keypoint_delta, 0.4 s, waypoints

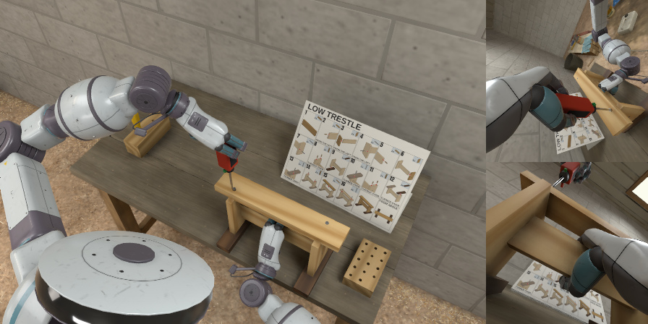R 80 1122 715, 46 20 86, 10 -98 17, 22, tips 22 30 149, 30 79 150, 6 65 151. L -76 809 731, 37 85 37, -77 6 64, 35, tips 24 -28 153, 29 -84 155, 5 -83 154. Base. Camera 1222, -3 77 64, 100 4 0

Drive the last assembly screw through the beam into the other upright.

R500499500501487501499516496t504541486i500486497m500491497 L500498500512499490488501510t504471491i500519495m501508497 B500500500
